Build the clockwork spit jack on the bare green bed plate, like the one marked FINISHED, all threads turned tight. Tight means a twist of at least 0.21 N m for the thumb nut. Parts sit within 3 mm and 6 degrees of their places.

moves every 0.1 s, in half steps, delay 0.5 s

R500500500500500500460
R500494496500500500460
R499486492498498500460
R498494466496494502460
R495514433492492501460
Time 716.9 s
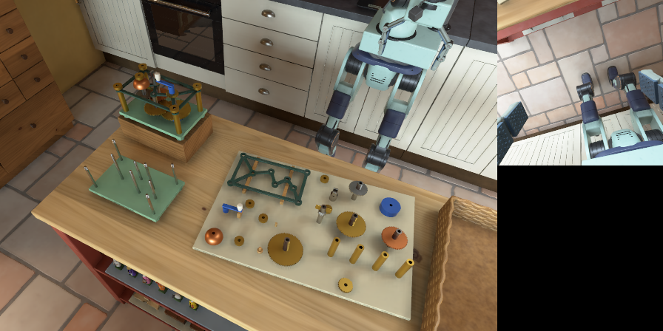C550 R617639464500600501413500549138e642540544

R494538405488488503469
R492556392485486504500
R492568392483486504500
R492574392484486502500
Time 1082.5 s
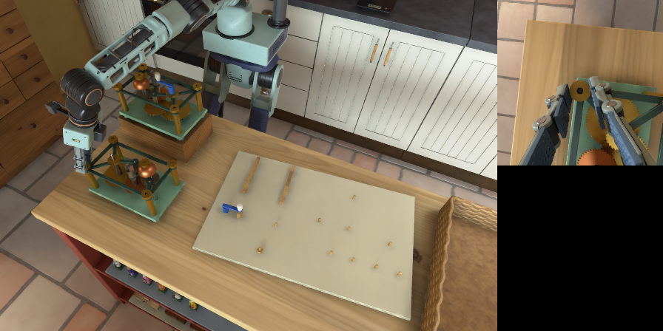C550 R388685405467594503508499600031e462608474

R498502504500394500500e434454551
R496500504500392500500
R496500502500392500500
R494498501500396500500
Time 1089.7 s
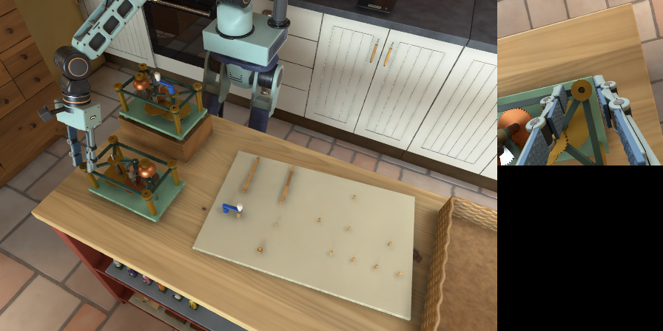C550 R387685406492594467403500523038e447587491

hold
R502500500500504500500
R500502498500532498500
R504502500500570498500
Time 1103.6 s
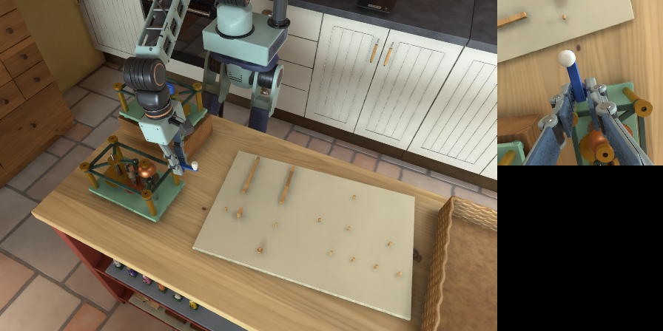C550 R452674397513599495463500407017e465583484

R396514533500506502500
R410522528
R444522518
R477514506500502500500
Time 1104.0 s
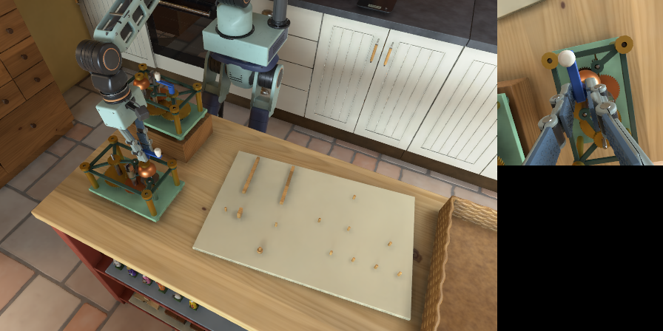C550 R431671404513599495460501408017e457584487

R496506500
hold
hold
hold
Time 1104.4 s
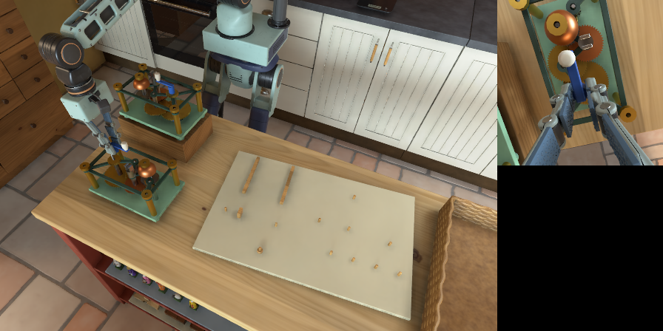C550 R408674412512599495456500410017e446590489

R502504502
R502510502
R500514500500500498500
R498514500
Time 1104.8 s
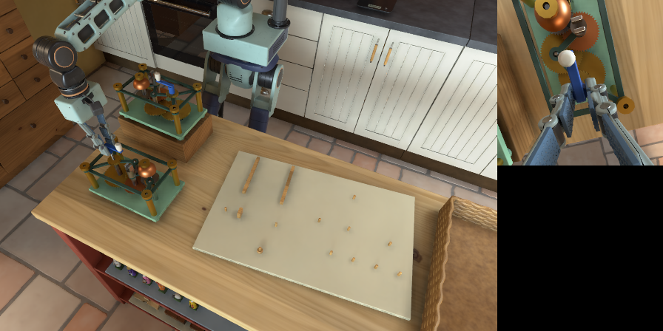C550 R405676412512599495456500410017e444592489

R498514500
R500510500
hold
hold
hold
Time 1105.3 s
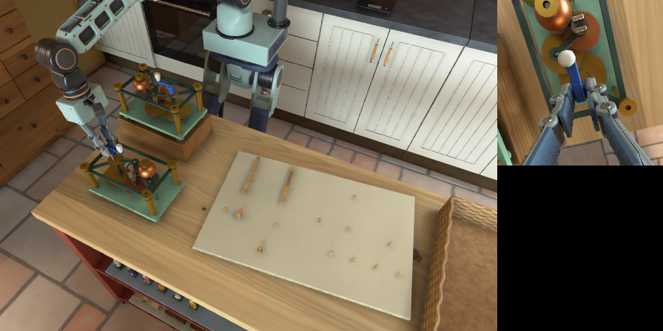C550 R405678413512599495456501410017e444593489

R500512500
R500522500
R500522500
R500514500
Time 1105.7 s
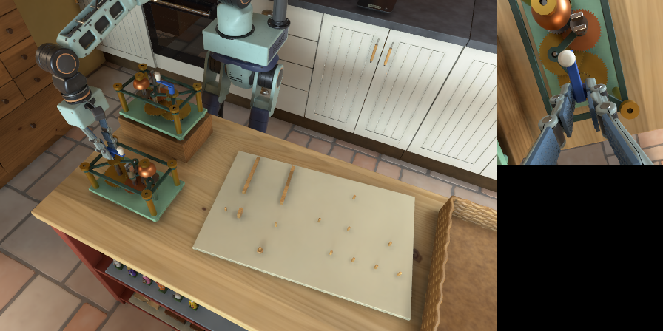C550 R405680413513599495456501410017e444594489

R500508500
hold
hold
R500504500502498500510
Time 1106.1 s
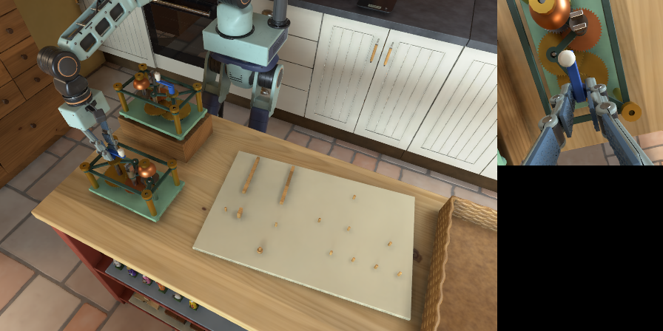C550 R405682413513599495456501410017e444594489

hold
R500502500500500500500
R500498500
R500488500
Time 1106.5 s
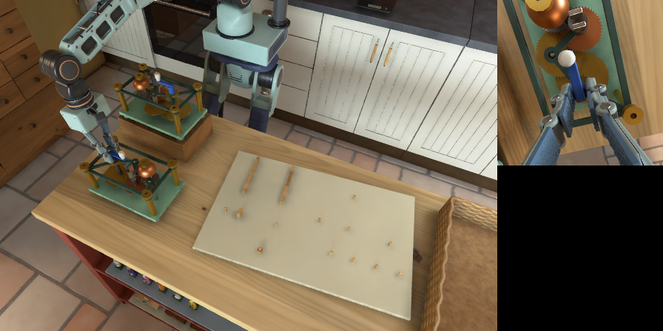C550 R405684413513599495456501410017e443595488

R500474500
R502448502
R504418504
R507402511
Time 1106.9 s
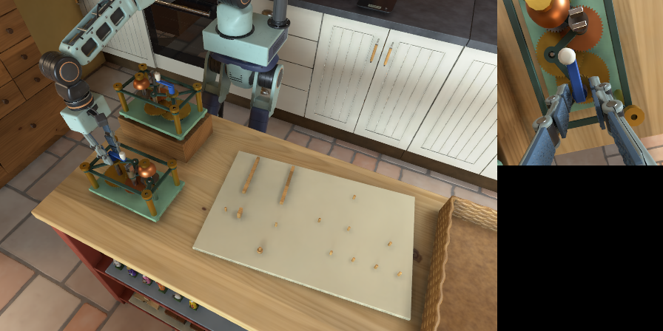C550 R405684413513599495456501410027e443596488

R515400526
R525416543
R532440556
R532468556
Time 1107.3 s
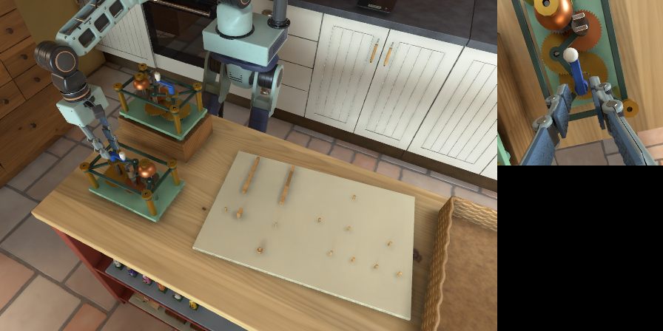C550 R405673413512599495456501410027e444591490

R525486543
R515496524
R505500509
hold
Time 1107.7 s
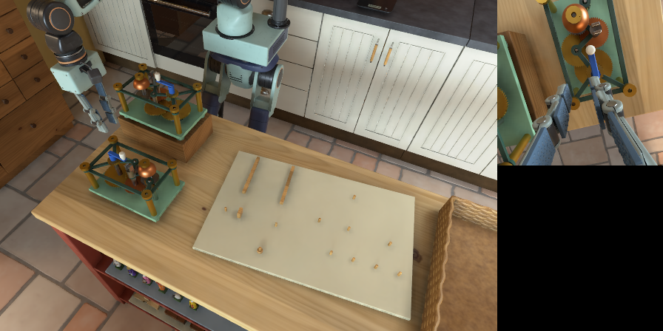C550 R410655421512599495456501410027e450575499

hold
hold
R500500500
hold
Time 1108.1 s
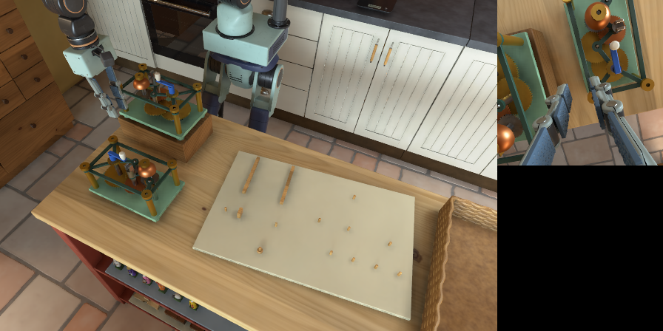C550 R414653428512599495456501410027e453567504

hold
hold
hold
hold
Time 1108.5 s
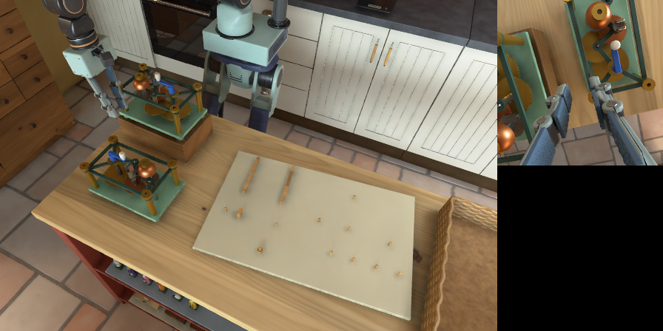C550 R414653428513599495456501410027e453567504

hold
hold
hold
hold
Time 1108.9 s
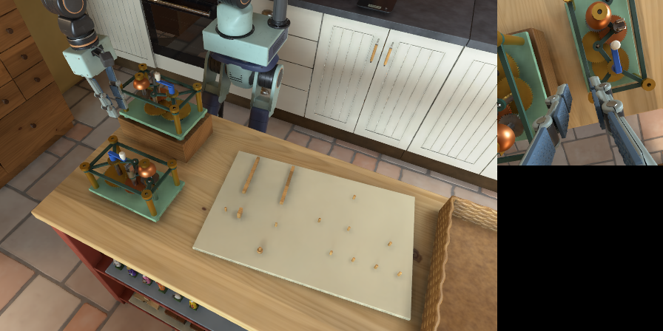C550 R414653428513599495456501410027e453567504

hold
hold
hold
hold
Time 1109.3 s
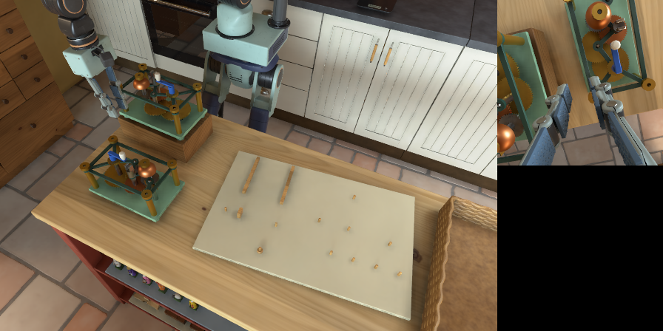C550 R414653428513599495456501410027e453567504

done
